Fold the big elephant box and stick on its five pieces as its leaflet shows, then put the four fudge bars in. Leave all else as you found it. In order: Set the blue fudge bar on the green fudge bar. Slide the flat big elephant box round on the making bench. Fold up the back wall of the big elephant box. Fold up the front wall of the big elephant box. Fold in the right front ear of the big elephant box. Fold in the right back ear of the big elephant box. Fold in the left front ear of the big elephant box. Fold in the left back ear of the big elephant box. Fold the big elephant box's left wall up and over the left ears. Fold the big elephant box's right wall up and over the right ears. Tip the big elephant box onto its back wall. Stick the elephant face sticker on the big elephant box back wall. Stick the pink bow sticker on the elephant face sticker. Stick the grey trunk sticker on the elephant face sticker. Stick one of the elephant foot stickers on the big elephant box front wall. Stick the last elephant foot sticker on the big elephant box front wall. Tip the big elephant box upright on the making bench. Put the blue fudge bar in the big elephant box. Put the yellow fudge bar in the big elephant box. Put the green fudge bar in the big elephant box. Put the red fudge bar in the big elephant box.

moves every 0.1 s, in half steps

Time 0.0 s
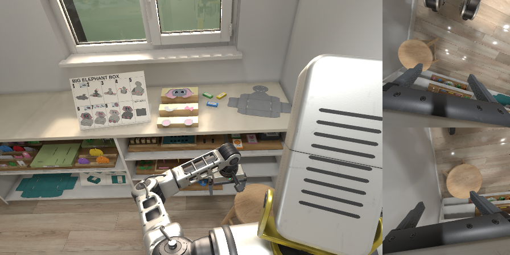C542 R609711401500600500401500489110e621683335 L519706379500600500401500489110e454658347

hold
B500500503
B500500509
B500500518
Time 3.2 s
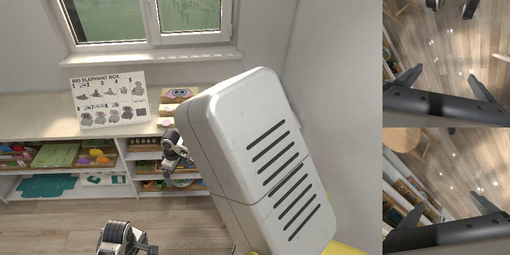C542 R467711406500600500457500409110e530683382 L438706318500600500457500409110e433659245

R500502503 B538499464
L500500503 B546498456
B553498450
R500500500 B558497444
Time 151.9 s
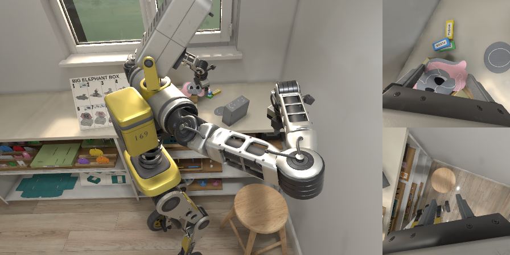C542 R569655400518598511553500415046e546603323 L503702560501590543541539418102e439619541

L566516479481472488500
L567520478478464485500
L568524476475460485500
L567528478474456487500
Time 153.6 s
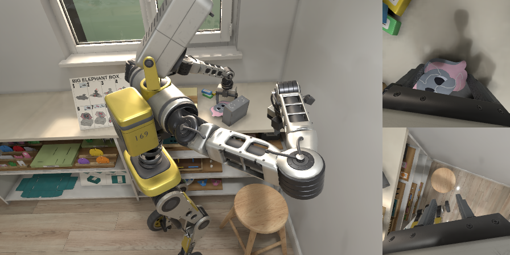C542 R569655400518598511553500415046e546603323 L538727548500600500593500462102e477642522

L500522500
L500526500
L500518500
L500510500
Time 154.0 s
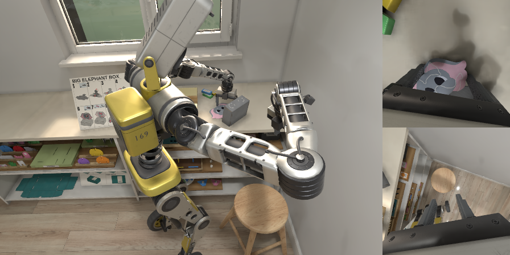C542 R569655400518598511553500415046e546603323 L538731548500600500593500462102e479645518

L500504500500500500510
hold
hold
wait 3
L500492500
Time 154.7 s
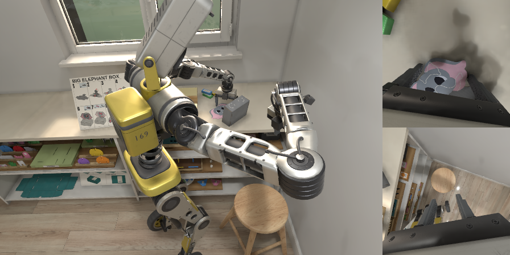C542 R569655400518598511553500415046e546603323 L538732548500600500593500462110e480645518

L500484500
L499484501
L497490497500502500473
L487494485500518500500
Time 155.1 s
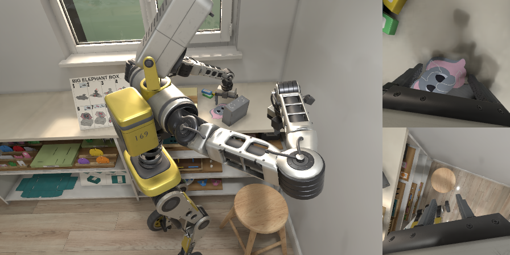C542 R569655400518598511553500415046e546603323 L537729548500600500592500462105e478643521

L472496469500534500460
L462498462500542500473
L462500462499540501500e460478534
L478502474499526501500
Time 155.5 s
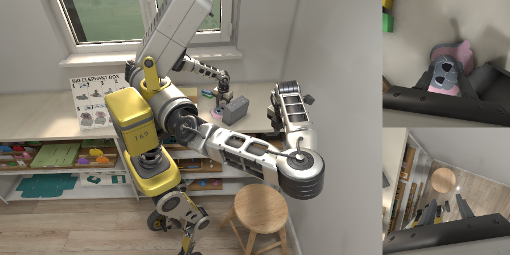C542 R569655400518598511553500415046e546603323 L532728541500600501581500441056e468639529

L493504490499510501500
L500508500
L500516500
L501516499
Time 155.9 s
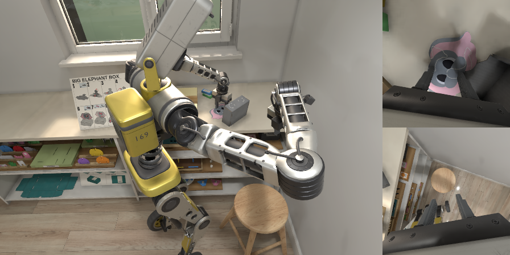C542 R569655400518598511553500415046e546604323 L530730539500600500576500435056e468639529

L500512500
L499514499
hold
hold
L499502499
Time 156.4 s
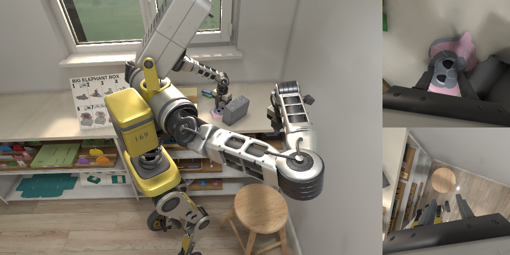C542 R569655400518598511553500415046e546604323 L530730539500600500576500435056e468640529

L499488499500500500500
L496468499500502500500
L489448500500508500497
L466438496500524500500
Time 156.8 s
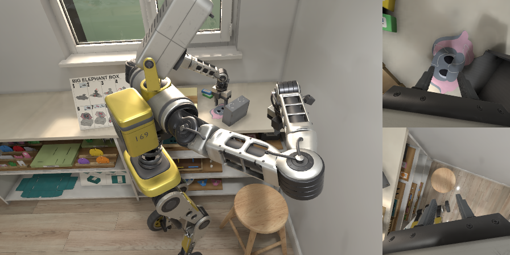C542 R569655400518598511553500415046e546604323 L528723539500600500573500431053e465636532

L442436492500544500500
L422444490500558500500
L412454489499568501495
L406462487499574501500
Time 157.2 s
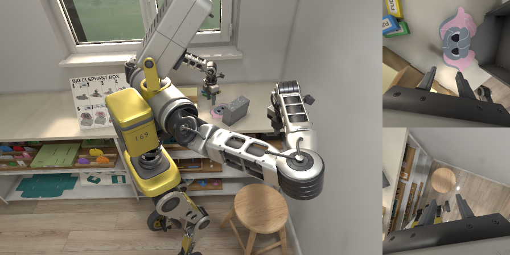C542 R569655400518598511553500415046e546604323 L511711537500600500536500407048e448627539

L403466487499576501496
L403474487499574501500
L403480487499570501500
L403492487500560500500
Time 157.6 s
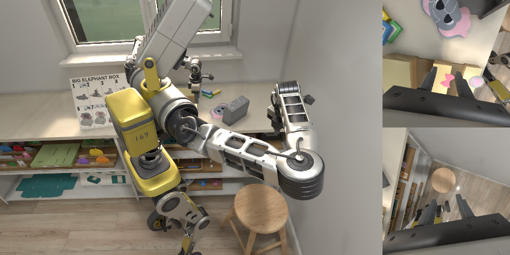C542 R569655400518598511553500415046e546604323 L490706534500600500484500401044e427623541

L409504487500550500500
L433526490499530501500
L463540496
L486530498e501498501
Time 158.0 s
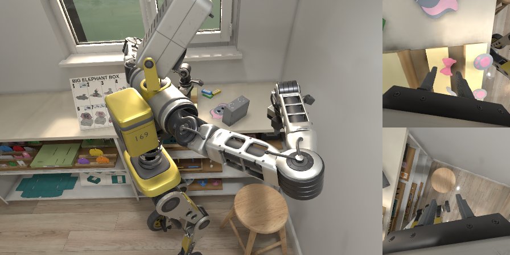C542 R569655400518598511553500415046e546604323 L478712532500600500466500406044e414623538

hold
hold
L500500500
hold
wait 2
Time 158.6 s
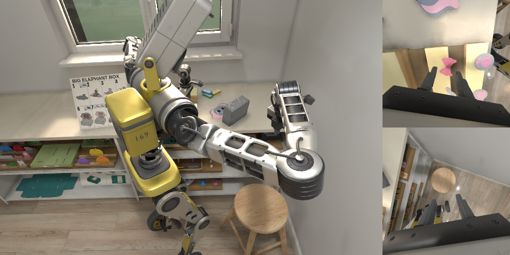C542 R569655400518598511553500415046e546604323 L478712532500600500466500406044e415622539

L501516499
L503534497
L504538498
L503530500
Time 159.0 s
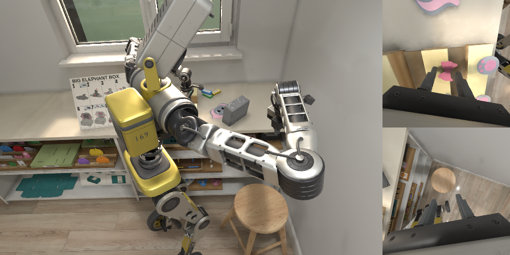C542 R569655400518598511553500415046e546604323 L479718532500600500466500406044e418624539

L501516499
hold
L500500500
hold
L500500500500500500478
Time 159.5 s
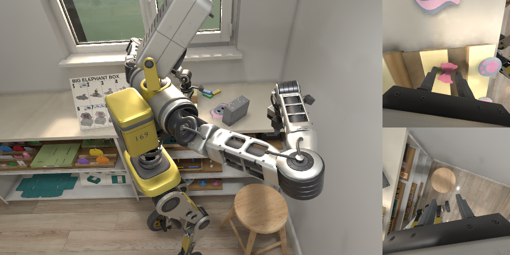C542 R569655400518598511553500415046e546604323 L479719532500600500466500406044e419625539

hold
hold
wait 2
L501500501500500500495
hold
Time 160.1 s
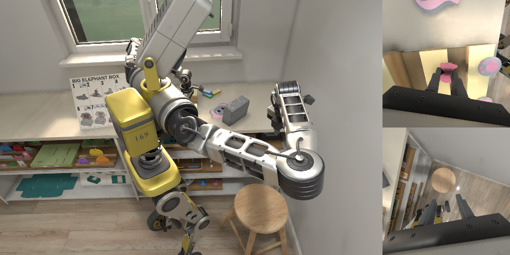C542 R569655400518598511553500415046e546604323 L479719532500600500466500406026e419625539

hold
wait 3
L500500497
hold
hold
